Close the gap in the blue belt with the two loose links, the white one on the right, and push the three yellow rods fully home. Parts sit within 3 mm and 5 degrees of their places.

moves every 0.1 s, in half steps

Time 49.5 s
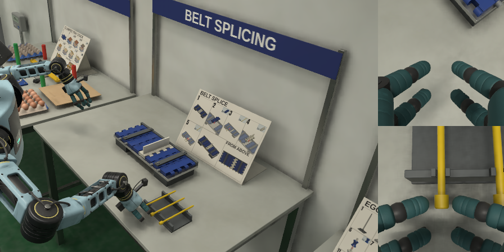C530 R470748519537587532565500424019t519483609i519517609m481517609r481483609e412684437 L387709660551586502503500400022t518519631i519481631m481480631r481519631e285676644

R500500498t500505500i500495500m500495500r500505500
Rt500505500i500495500m500495500r500505500
Rt500503500i500497500m500495500r500505500
Rt500499500i500500499m500495500r500505500
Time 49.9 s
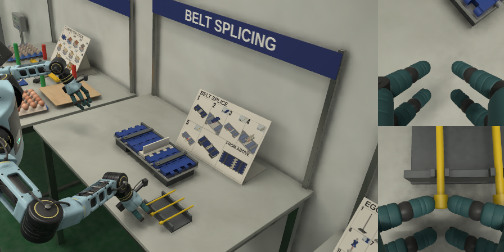C530 R470749519537587532565500424009t519488610i519513610m481511609r481489609e412684437 L387709660551586502503500400022t518519631i519481631m481480631r481519631e285676644

Ri500500499m500495500r500505500
Rm500495500r500505500
Rt500502499i500497499m500499499r500501499
Rt500505497i500494496m500497496r500503496
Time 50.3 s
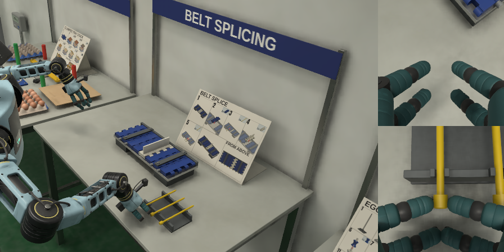C530 R470749519537587532565500424011t519486609i519513609m481507609r481493609e412684437 L387709660551586502503500400022t518519631i519481631m481480631r481519631e285676644

Rt500507496i500491494m500494494r500507494
Rt500507495i500490493m500493493r500508493
Rt500506496m500493495r500507495
hold
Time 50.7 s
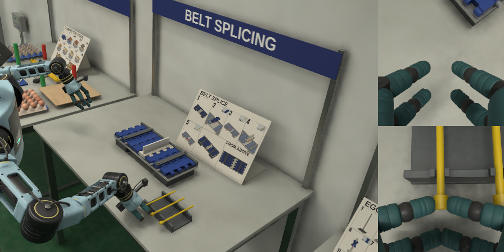C530 R470749519537587532565500424007t519489608i519512609m481506607r481495607e412684437 L387709660551586502503500400022t518519631i519481631m481480631r481519631e285676644

hold
R496484498
R492470496
R472450500e495476484
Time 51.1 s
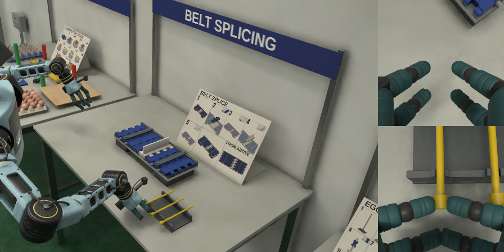C530 R469746519537587532565500424007t519489608i519512609m481506607r481495607e412683436 L387709660551586502503500400022t518519631i519481631m481480631r481519631e285676644

R450442509
R430456534
R422476565502500498500
R417494587
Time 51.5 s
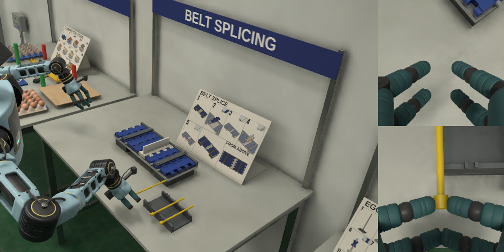C530 R458739526538587532565500424007t519489608i519512609m481506607r481495607e412681435 L387709660551586502503500400022t518519631i519481631m481480631r481519631e285676644

R417500595502500498500
R416502597e536534568
R415502595502500498500
R415502595
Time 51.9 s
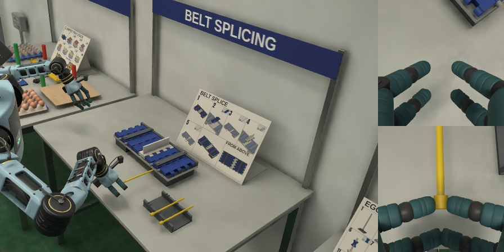C530 R444739542539586533565500424007t519489608i519512609m481506607r481495607e418687446 L387709660551586502503500400022t518519631i519481631m481480631r481519631e285676644

R415502595502500498500
R417502595e522540599
R419502595504500498500
R421504595e496554606
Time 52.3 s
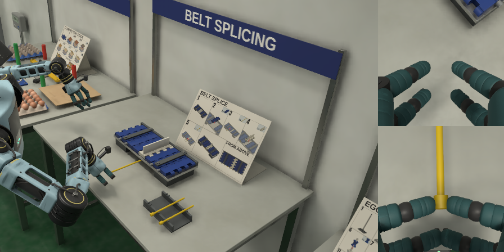C530 R429740559540585533564500424007t519489608i519512609m481506607r481495607e421694463 L387709660551586502503500400022t518519631i519481631m481480631r481519631e285676644

R425506593502498498500e474572606
R431508592502498498500e462572604
R439510588e456564599
R454510571e463544580
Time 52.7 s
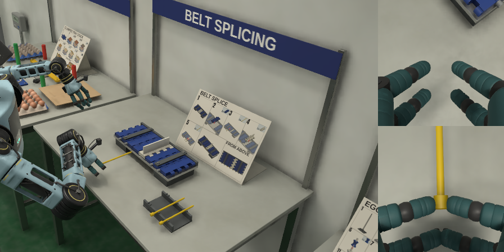C530 R418742575540585534565500424007t519489608i519512609m481506607r481495607e416706481 L387709660551586502503500400022t518519631i519481631m481480631r481519631e285676644

R469508552e473524558
R484504527
R491502511
hold
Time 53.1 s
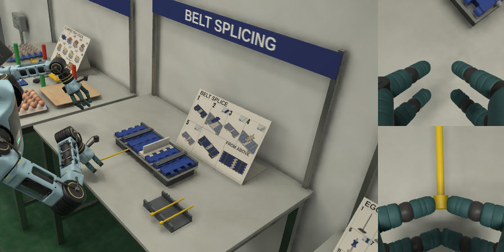C530 R415743580540585534565500424007t519489608i519512609m481506607r481495607e413709488 L387709660551586502503500400022t518519631i519481631m481480631r481519631e285676644

R498500498
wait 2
R506498502500502500500
R512498507498504502500
R519498513
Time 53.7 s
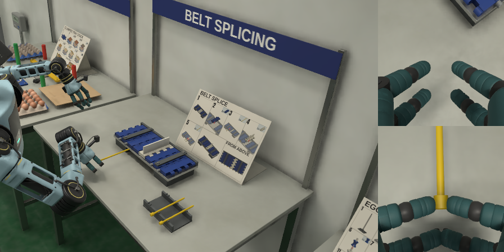C530 R416743581540585534564500423007t519489608i519512609m481506607r481495607e413709489 L387709660551586502503500400022t518519631i519481631m481480631r481519631e285676644

R521500517
R523498519
R527498520
R540498530
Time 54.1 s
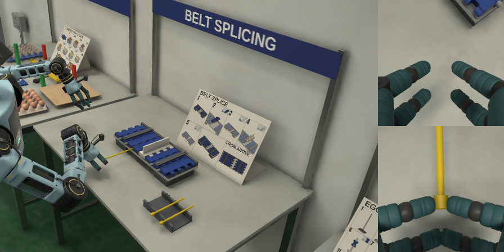C530 R420743584540586533564500423007t519489608i519512609m481506607r481495607e413708492 L387709660551586502503500400022t518519631i519481631m481480631r481519631e285676644

R552498539e508480534
R561498550e508476542
R565498552e507474546
R567498554e503474550
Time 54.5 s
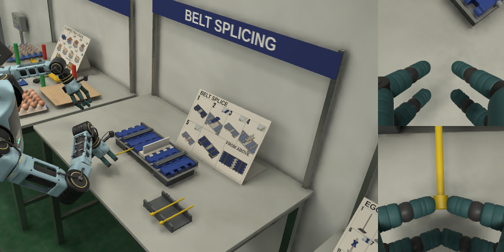C530 R430743592540586532564500423007t519489608i519512609m481506607r481495607e414704498 L387709660551586502503500400022t518519631i519481631m481480631r481519631e285676644

R567496554
R567496554
R565496552
R555496543
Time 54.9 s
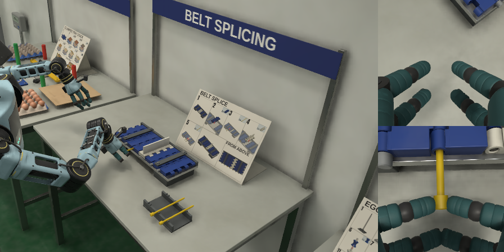C530 R441743602540586532564500423007t519489608i519512609m481506607r481495607e413700508 L387709660551586502503500400022t518519631i519481631m481480631r481519631e285676644

R542496532
R527496520
R517498511
R510498505
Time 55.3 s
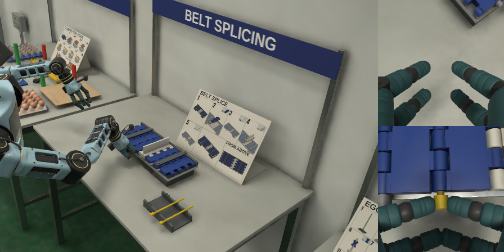C530 R447743607540586533564500423007t519489608i519512609m481506607r481495607e412696513 L387709660551586502503500400022t518519631i519481631m481480631r481519631e285676644

R506498504
Rt500505498i500490493
hold
hold
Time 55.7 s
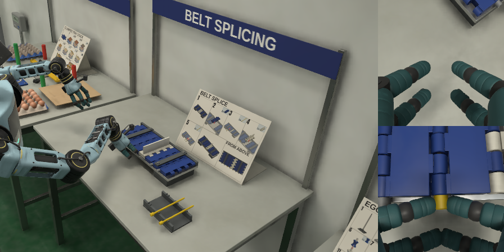C530 R447743607540585533564500423007t519489608i519512609m481506607r481495607e411696514 L387709660551586502503500400022t518519631i519481631m481480631r481519631e285676644

Rt500504499i500492495m500495497r500505497
R502500500t500501499i500497498m500498499r500502499
Rt500499500i500501500m500501500r500499500
Rt500496500i500503500m500503500r500497500
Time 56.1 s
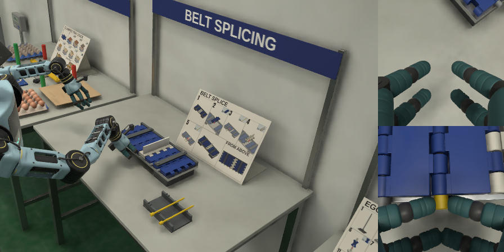C530 R447743607540585533564500423009t519488607i519513609m481507608r481493608e411696514 L387709660551586502503500400022t518519631i519481631m481480631r481519631e285676644

Rt500494500i500505499m500505499r500495499
R500496500t500490501i500508500m500511500r500489500
R494488494t500490502i500509500m500510501r500490501
R487480491t500490503i500506501
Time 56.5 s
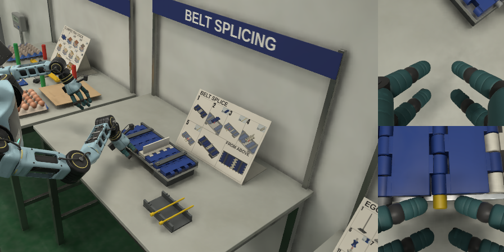C530 R447742607540585533564500423026t519479608i519521609m481516608r481484608e412696513 L387709660551586502503500400022t518519631i519481631m481480631r481519631e285676644

R483474485i500500501m500504501r500496501
R483472479t500503501i500496500m500501501r500499501e513496481
R488474473t500504499i500496498m500496499r500504499
R502480460t500504500i500498500m500500501r500500501
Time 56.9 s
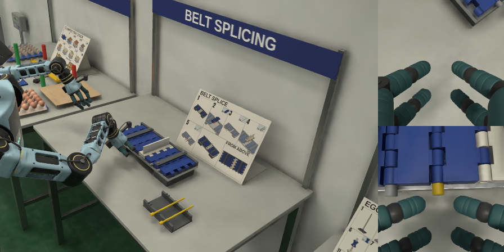C530 R445737604540585533564500423024t519479609i519519608m481517608r481483608e414696510 L387709660551586502503500400022t518519631i519481631m481480631r481519631e285676644

R516484435t500503498i500495498m500496498r500504498
R527488408t500506496i500490495m500492495r500508495
R533490388t500501499i500499499m500499499r500501499e528514398
R535494378498500502500t500500502i500503502m500504502r500496502e526508390
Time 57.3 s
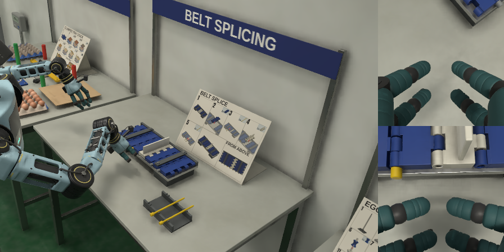C530 R450735589540585533564500423015t519483607i519513606m481513606r481487606e418699497 L387709660551586502503500400022t518519631i519481631m481480631r481519631e285676644

R537498374e517504387
R537500374e509502387
R539500373498500502500e501500388
R539500373e495494390
